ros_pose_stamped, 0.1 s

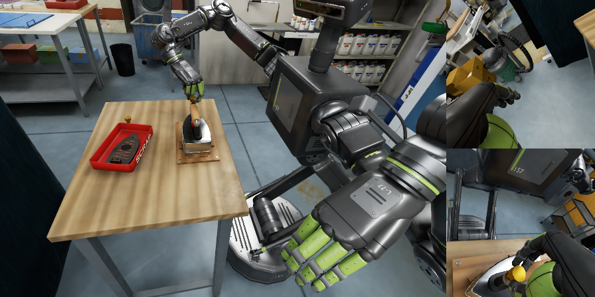R 397 -153 1010, -1 -1 -100, -74 67 0, 18, tips 14 30 124, 24 63 125, 6 63 125, -11 43 56, -22 42 51. L 270 479 1099, 1 0 -100, -97 -26 -1, 96, tips 15 12 123, 21 -106 124, 4 -106 125, -13 -107 122, -28 -104 102. Base. Camera 462 596 1406, -20 -73 -65, -98 20 6
right_pose: {position: {x: 0.3967, y: -0.1527, z: 1.0101}, orientation: {x: 0.408, y: -0.913, z: 0.001, w: 0.005}}
right_gripper: {position: 0.0181}
right_thumb: {thumb_x: 0.0142, thumb_y: 0.0302, thumb_z: 0.1240}
right_index: {index_x: 0.0236, index_y: 0.0635, index_z: 0.1252}
right_middle: {middle_x: 0.0061, middle_y: 0.0632, middle_z: 0.1251}
right_ring: {ring_x: -0.0105, ring_y: 0.0430, ring_z: 0.0560}
right_little: {little_x: -0.0221, little_y: 0.0417, little_z: 0.0507}
left_pose: {position: {x: 0.2703, y: 0.4793, z: 1.0990}, orientation: {x: -0.793, y: 0.609, z: -0.004, w: 0.002}}
left_gripper: {position: 0.0960}
left_thumb: {thumb_x: 0.0150, thumb_y: 0.0120, thumb_z: 0.1231}
left_index: {index_x: 0.0211, index_y: -0.1057, index_z: 0.1242}
left_middle: {middle_x: 0.0040, middle_y: -0.1062, middle_z: 0.1253}
left_ring: {ring_x: -0.0126, ring_y: -0.1069, ring_z: 0.1215}
left_little: {little_x: -0.0282, little_y: -0.1044, little_z: 0.1022}
base: {forward: 0.0000, left: 0.0000, turn_left: 0.000}

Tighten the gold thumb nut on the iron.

right_pose: {position: {x: 0.3960, y: -0.1532, z: 1.0096}, orientation: {x: 0.166, y: -0.986, z: 0.002, w: 0.001}}
right_gripper: {position: 0.0032}
right_thumb: {thumb_x: 0.0161, thumb_y: 0.0450, thumb_z: 0.1189}
right_index: {index_x: 0.0221, index_y: 0.0547, index_z: 0.1225}
right_middle: {middle_x: 0.0058, middle_y: 0.0557, middle_z: 0.1223}
right_ring: {ring_x: -0.0107, ring_y: 0.0433, ring_z: 0.0560}
right_little: {little_x: -0.0217, little_y: 0.0417, little_z: 0.0507}
left_pose: {position: {x: 0.2699, y: 0.4795, z: 1.0988}, orientation: {x: -0.793, y: 0.609, z: -0.004, w: 0.002}}
base: {forward: 0.0000, left: -0.0001, turn_left: 0.000}
